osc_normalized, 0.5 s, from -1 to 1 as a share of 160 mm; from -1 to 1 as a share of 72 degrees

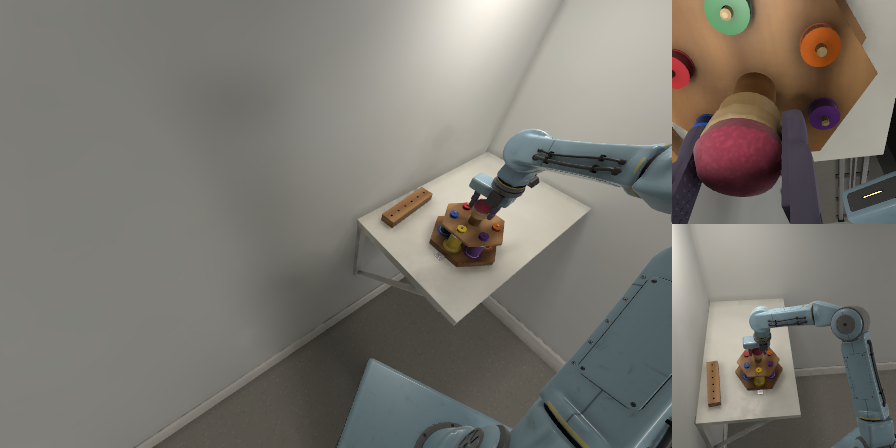R 613 50 146, 1 0 -100, -47 -88 0, 46. Base. Camera 10 218 656, 59 28 -76, 43 -90 0

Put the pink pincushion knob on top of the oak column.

[-0.069, 0.102, -0.007, 0.007, 0.003, -0.702, -0.01, 0.000, 0.000, 0.000]
